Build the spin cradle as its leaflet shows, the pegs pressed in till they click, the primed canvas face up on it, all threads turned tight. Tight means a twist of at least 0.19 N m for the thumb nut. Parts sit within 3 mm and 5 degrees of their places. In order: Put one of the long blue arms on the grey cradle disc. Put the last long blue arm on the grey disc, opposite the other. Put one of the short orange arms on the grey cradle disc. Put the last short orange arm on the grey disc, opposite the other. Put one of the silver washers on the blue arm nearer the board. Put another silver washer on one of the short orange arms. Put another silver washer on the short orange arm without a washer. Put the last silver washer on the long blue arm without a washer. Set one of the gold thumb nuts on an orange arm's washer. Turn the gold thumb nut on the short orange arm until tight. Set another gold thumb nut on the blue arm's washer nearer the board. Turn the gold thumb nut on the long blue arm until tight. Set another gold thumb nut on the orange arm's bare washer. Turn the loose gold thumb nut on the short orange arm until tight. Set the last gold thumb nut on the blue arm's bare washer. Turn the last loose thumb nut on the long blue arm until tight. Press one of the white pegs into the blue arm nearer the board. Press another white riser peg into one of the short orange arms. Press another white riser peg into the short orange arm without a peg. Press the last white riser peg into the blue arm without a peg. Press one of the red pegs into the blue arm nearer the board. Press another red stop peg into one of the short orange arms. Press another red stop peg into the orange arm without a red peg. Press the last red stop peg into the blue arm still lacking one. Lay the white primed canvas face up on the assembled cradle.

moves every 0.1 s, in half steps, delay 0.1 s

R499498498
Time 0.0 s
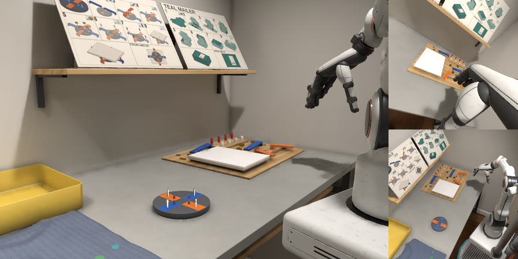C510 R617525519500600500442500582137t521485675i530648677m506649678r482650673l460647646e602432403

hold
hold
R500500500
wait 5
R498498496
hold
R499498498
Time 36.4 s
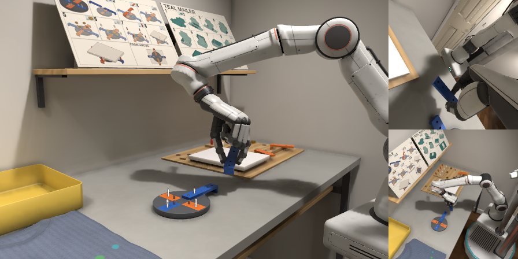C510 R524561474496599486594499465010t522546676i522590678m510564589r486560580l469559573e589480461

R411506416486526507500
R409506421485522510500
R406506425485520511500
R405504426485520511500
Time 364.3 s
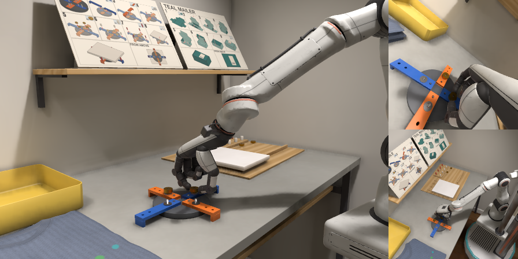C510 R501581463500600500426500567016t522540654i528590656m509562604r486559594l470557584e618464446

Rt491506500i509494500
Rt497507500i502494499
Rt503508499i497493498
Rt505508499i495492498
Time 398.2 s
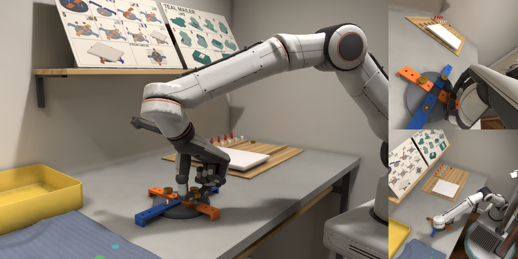C510 R503579443500600500567501574009t525544654i526585657m509564589r486561579l469559572e582485435

R503504501
R503506501
R503506501
R503508501
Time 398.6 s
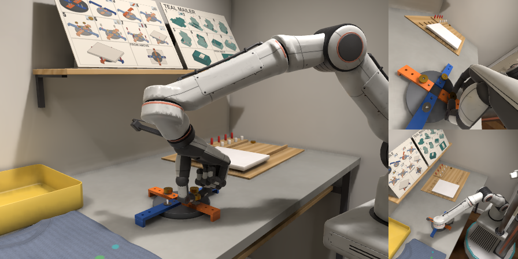C510 R503580443500600500567501574010t525544654i526585657m509564589r486561579l469559572e582486434

R501508502
R503498501
hold
hold
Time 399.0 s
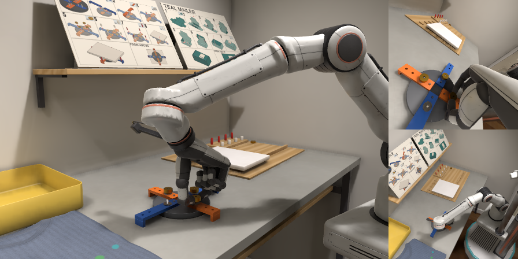C510 R503581443500600500567501574010t525544654i526585656m509564589r486561579l469559572e582486434

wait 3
Rt501506498i501495498
R501498502t500500499i500500499m500500502r500499502l500500502
Rt500495500i500505500m500499503r500499503l500499503
Rt497496500i502504500m500499504r500499503
Rt492499500i507502500m500500504r500500503l501499502
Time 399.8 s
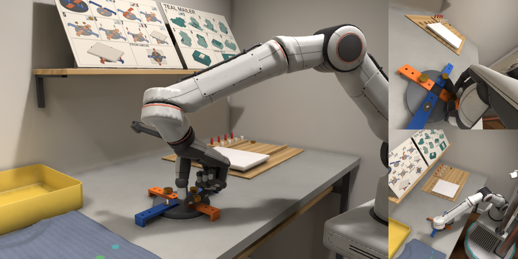C510 R503581443500600500567500574014t525541654i526588656m509564591r486560582l468559575e582486434

Rt487503500i512497500m500500503l501500502
Rt487506500i513494500m500500502r500500502l501500502
Rt492506500i507494500m500500502r500499502l501500502
Rt499506500i501494499
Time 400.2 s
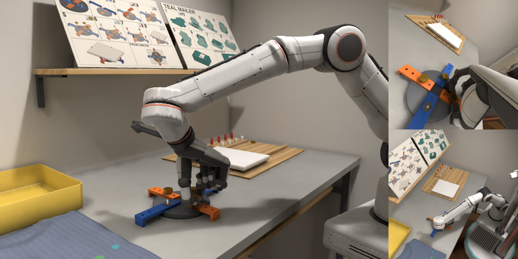C510 R503581443500600500567501574007t509545654i541584656m509563595r486559585l469558578e582486434

Rt504507499i496493498m500500502r500500501
Rt505508499i495493498r500500501l500500501
Rt505505499
Rt506504499i496496498r500500501
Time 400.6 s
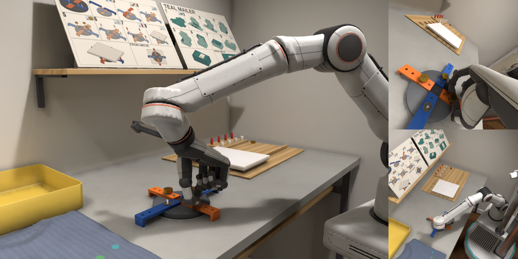C510 R503581443500600500567501574002t511549655i538581656m509563597r486559587l469558579e582486434

Rt507503498i495496497
Rt508502498i494497497m500500501
Rt510503498i494497498l501500501
Rt510503498i494496498
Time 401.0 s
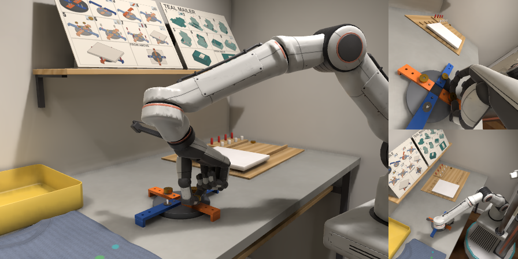C510 R503581443500600500567501574007t517546655i533584657m509563598r486559587l469558579e582486434

Rt509504498i494496498
Rt508505497
hold
Rt503498500i498502500
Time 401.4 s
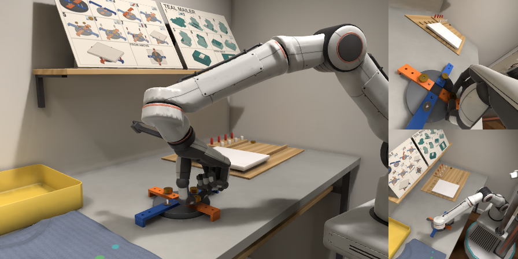C510 R503581442500600500567501574009t525544655i526585657m509563598r486559588l470558580e582486434

Rt502496500i499505500
Rt501496500
Rt495497500i505502500r500500501
Rt488501500i511499500
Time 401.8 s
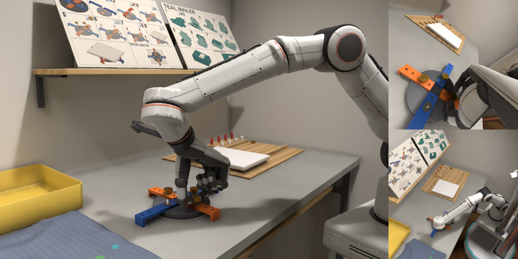C510 R503581443500600500567501574015t525540655i527589657m509563598r486559588l470558580e582486434

Rt485505500i514495500
Rt488507499i510494499
Rt495506499i504494499
Rt502507499i498493498
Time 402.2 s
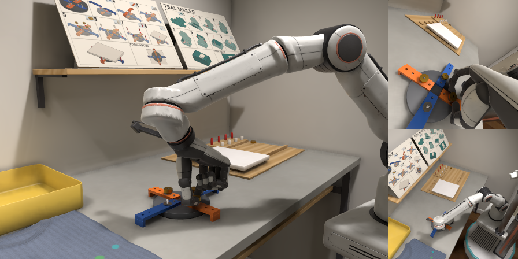C510 R503581443500600500567501574007t509545654i541584656m509563598r486559588l470558580e582486434

Rt505508499i495492498
Rt505505500
Rt505503499i496496498
Rt506503499i496497498
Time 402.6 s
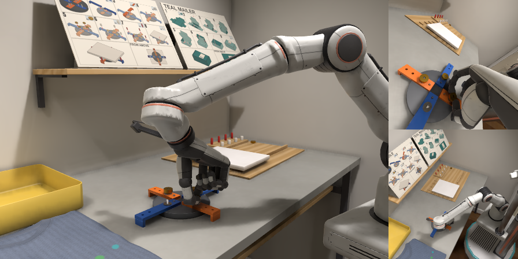C510 R503581443500600500567501574001t511549655i538580656m509563598r486559588l470558580e582486434

Rt508502498i495497497
Rt508502498i494497497
Rt509503498i493497498
Rt509504498i493497498
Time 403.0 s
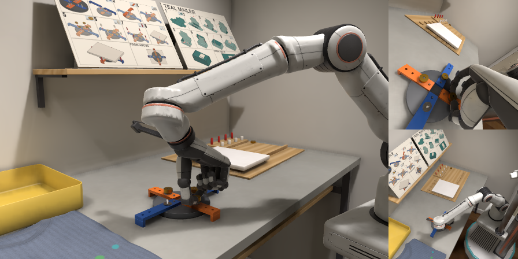C510 R503581443500600500567501574006t517546655i533583656m509563598r486559588l470558580e582486434

Rt509505498i495496498
Rt508505498
Rt504499500i499501500
Rt502497500i499504500
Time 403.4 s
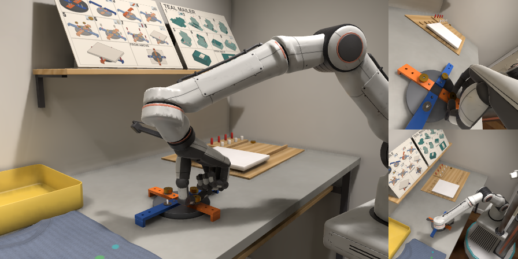C510 R503581443500600500567501574010t525543655i526585656m509563598r486559588l470558580e582486434

R501500502t501496500i499505500
Rt497497500i502503500
Rt490499500i508500500
Rt485503500i513496500
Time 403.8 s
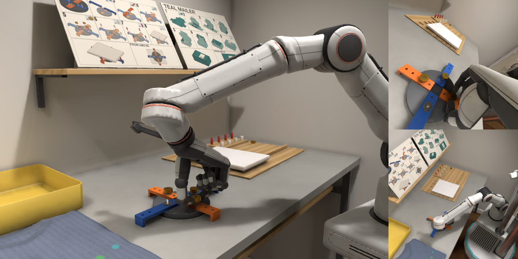C510 R503581443500600500567501574015t524540655i527589657m509563598r486559588l470558580e582486434

Rt486506500i513494500
Rt493507499i507494499
Rt500507499i500494499
Rt504508499i496493498
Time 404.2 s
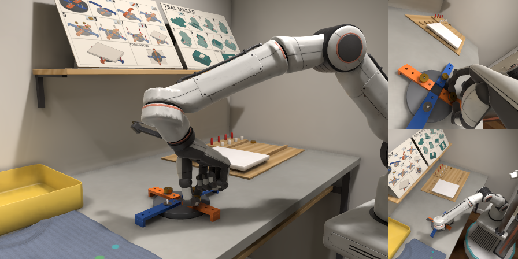C510 R503581443500600500567501574006t509546654i541583656m509563598r486559588l470558580e582486434

Rt505507499i496493498
Rt505504499i496496498
Rt506503499
Rt507502499i495497498
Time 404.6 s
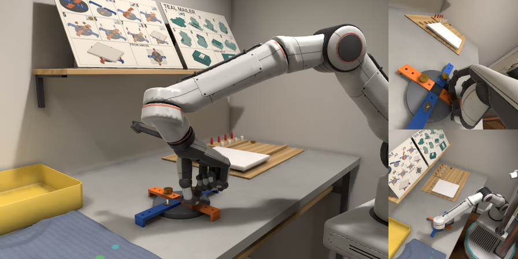C510 R503581443500600500567501574002t512549655i537581656m509563598r486559588l470558580e582486434

Rt508502498i494497497
Rt509502498i493497498
Rt510503498i494497498
Rt509504498i494496498
